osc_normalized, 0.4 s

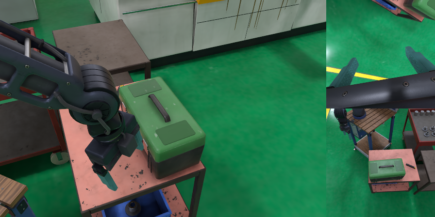R 619 333 1044, 13 13 -98, 10 98 15, 101. Camera 833 8 1579, -26 68 -69, 92 38 2

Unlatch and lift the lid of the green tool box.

[-0.131, 0.468, -0.373, 0.186, -0.123, -0.167, -0.70]
